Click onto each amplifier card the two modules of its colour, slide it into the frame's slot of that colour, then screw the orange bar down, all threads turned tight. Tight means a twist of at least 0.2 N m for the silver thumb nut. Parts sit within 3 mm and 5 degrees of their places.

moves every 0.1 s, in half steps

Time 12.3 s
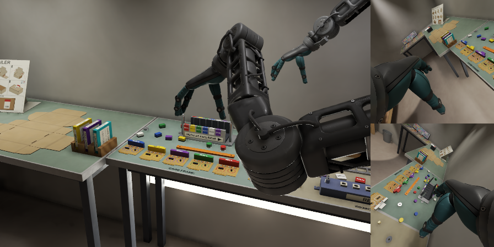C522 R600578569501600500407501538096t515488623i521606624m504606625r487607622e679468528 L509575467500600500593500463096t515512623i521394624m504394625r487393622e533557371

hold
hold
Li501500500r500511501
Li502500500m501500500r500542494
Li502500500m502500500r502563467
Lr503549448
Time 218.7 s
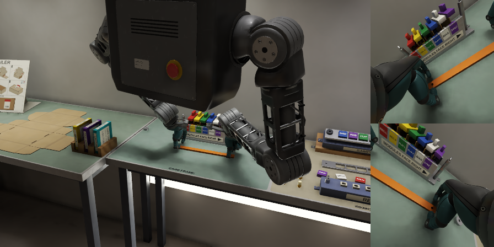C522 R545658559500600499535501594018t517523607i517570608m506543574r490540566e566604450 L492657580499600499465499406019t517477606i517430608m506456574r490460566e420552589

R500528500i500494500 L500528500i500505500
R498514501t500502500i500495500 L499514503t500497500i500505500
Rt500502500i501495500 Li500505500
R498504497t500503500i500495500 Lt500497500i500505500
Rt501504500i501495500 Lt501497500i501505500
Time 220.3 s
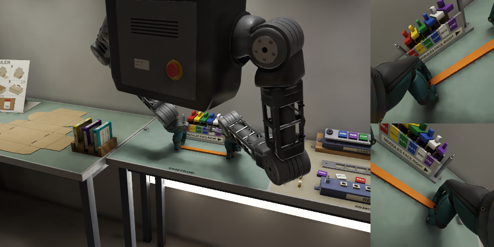C522 R545658559500600499535500594007t518530607i518561608m507544567r490540559e566604450 L492658580499600499465499406007t517470607i518439608m506456568r490460560e421553589

R502442522 L502444522m500500497r500499497e479464504
R503428536500502500500m500500497 L502430538e469452503
R505420551r500501499 L503420552m500500497r500499498e461446498
R506420560 L504422561
R506426564m500501499r500501499 L506426567502502499500
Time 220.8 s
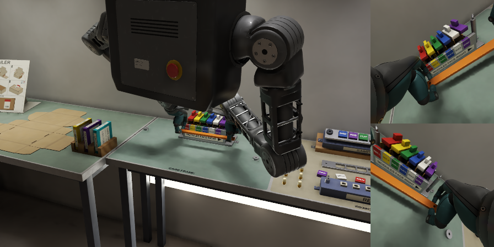C522 R546641569500600500536500593007t518531607i518561608m507544564r490542557e566603459 L493641589500600499465499406007t517470607i518439608m506456564r490459557e413542589

R507432566 L508432570m500499499r500498499
R506436571 L505436574
R506444579502502499500e502470581 L507446580
R506466571e517466574 L505466574
R506496555e520472551 L506496555
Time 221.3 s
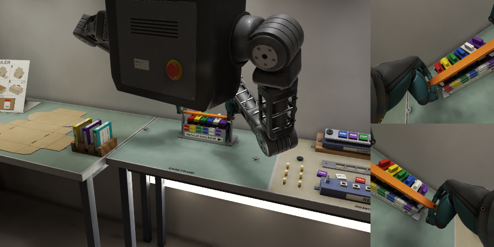C522 R548627587501600500536500593007t518531607i518561608m507545563r490542556e566596478 L495627608500600500464500407007t517469607i518439608m506455563r490457556e406534586

R504514530e509484527 L504514530
L502516511
hold
R500500500
hold
hold
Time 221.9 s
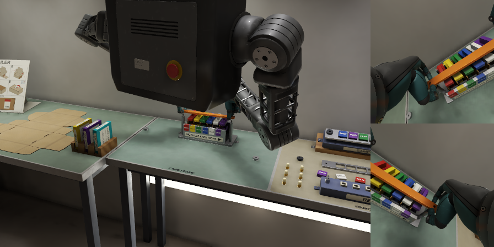C522 R548629591501600500536500593007t518531607i518561608m507545563r490542556e568594482 L496629612501600500464500407007t517469607i518439608m506455563r490457556e408535587

R502506499 L500506500
R502510499 L500512500
R502514499 L500516500
R500514500 L500514500
R500516500 L500514500
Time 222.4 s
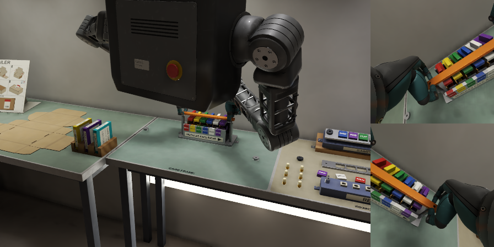C522 R549631591501600500536500593007t518531607i518561608m507545563r490542556e567595481 L496631612501600500464500407007t517469607i518439608m506455563r490457556e409536588

R500516500 L498516501
R500516500 L498518501
R500516500 L498516501e510500505
hold
hold
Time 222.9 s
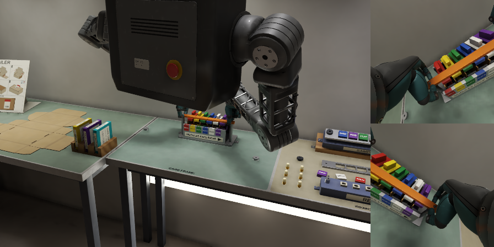C522 R549635591501600500536499593007t518531607i518561608m507545563r490542556e567595480 L496634612501600500464500407007t518470607i518439608m506455563r490457556e411536589

hold
R498502501t499506498i501492496r500501500 L498504501t501493496i502509495
R498500501t500502499i500497499r500501500 L498502501t500497499i501503499
R498498501t500499500i500501500r500499500 L498500501t500501500i500499500
R500496500t500496501i500503500r500499500 L498496501t499504501i499497500
R501486502t500494500i500505500 L498486501t499506500i499495500
R501474502t499486500i498515499m500499505r500499504 L500474500t498515501i498484499m500501505r500502504
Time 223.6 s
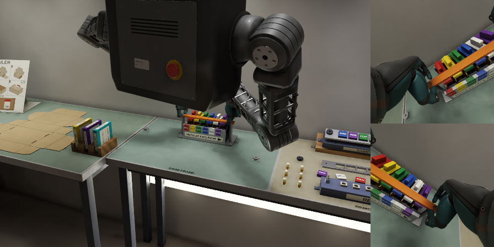C522 R549633591501600500536499593015t517525607i518566608m507545563r490542556e567595481 L495633612500600500465500406015t517475607i517434608m506455563r490457556e410536588

R498456501t498490501i498512500m500500506r500498506 L500458500t498511501i498487500m500502507r500503506
R500448500t499495499m500500506r500498506 L500448500t499505499i499492500m500502507r500503507
R498462501m500500506r500499505 L500462500i500499500m500500506r500501506
Rr500500504 L500484500m500499504
Rm500500503 Lm500499503r500500502
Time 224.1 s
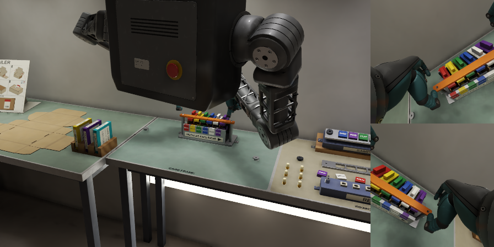C522 R548625591501600500537499593028t516517606i516576608m507544573r490540565e567594482 L495625612501600500465500406028t516483607i516423608m506457573r490460565e406533586

Lr500500501
R500500500
Lt501500501i500499502m500500501
Lt502504508i500493510m499499512
Lt502514515i502482516m499487534
Lt499523514i504476512m499456546
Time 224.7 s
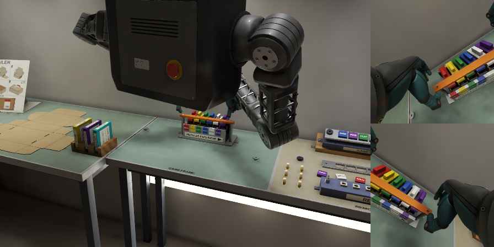C522 R548625591501600500536499593028t516517606i516576608m507544574r490540566e567594482 L495625612501600500465500407048t518493619i517408622m505450601r490460566e406533586

Lt500523507i507482505m501443535
Lt499514501i503494501m501455514
Lt498506500i503497500m501477501
Lt498502500i502498500
Lt499501500
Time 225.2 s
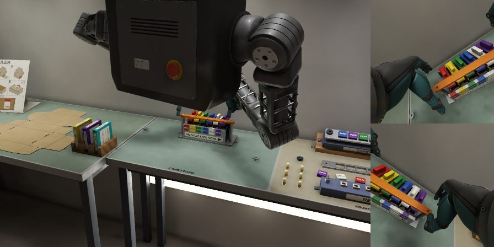C522 R548625591501600500536499593028t516517606i516576608m507544574r490540566e567594482 L495625612501600500464500407096t515512623i524394624m506394625r490460566e406533586

hold
Rt500499501i500501502m500500501
Rt501495508i500507510m499500512
Rt502486515i502518516m498513534
Rt499477515i504524513m499544547
Rt500477508i507519505m501557535
Rt498487501i506508500m502540514
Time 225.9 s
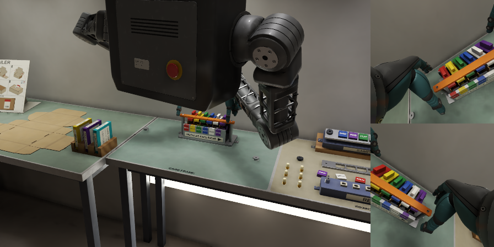C522 R548625591501600500536499593084t517494624i520603625m505583624r490540566e567594482 L495625612501600500464500407096t515512623i524394624m506394625r490460566e406533586

Rt498494499i504503499m501523501
hold
hold
Ri500502499
hold
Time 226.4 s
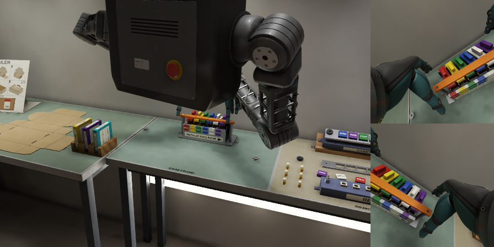C522 R548625591501600500536499593096t515488623i524603625m506606625r490540566e567594482 L495625612501600500464500407096t515512623i524394624m506394625r490460566e406533586

R506496499500498500500t500511501i500489500m500488500 L495498503t500487501i500512501m500513500
R516492495500494500500 L485494507500498500500
R529492487500482500500t500514501i500491499m500488500 L472496512500492500500t500487501i500512500m500512500
R543498478500462500500t500512500i500491499m500488500 L458502516500484500500i500511500m500512500
R552506470500448500500t500512500i500488500m500488500 L449512520500478500500t500495499i500512500m500512500
